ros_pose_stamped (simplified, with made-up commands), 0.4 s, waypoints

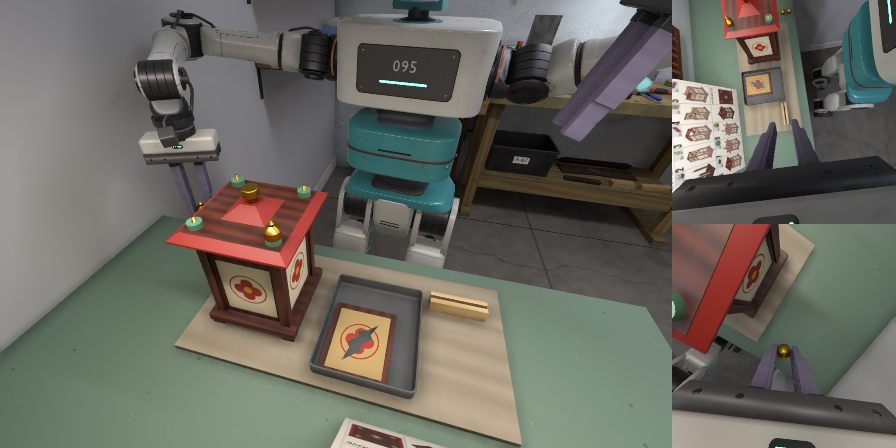R 430 -352 156, 0 0 -100, 50 -87 0, 25. L 374 258 410, 3 -31 -95, -99 -11 0, 28. Base. Camera 840 122 552, -73 -28 -62, -37 93 1
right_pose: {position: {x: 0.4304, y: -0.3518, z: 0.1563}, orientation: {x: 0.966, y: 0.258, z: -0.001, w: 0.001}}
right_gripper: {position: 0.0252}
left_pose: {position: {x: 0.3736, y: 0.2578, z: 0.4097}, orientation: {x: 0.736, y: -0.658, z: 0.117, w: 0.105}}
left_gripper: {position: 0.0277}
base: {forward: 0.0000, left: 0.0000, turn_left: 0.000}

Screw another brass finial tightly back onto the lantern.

right_pose: {position: {x: 0.4596, y: -0.3231, z: 0.2210}, orientation: {x: 0.758, y: 0.652, z: 0.000, w: 0.001}}
right_gripper: {position: 0.0193}
left_pose: {position: {x: 0.3739, y: 0.2581, z: 0.4093}, orientation: {x: 0.736, y: -0.658, z: 0.117, w: 0.105}}
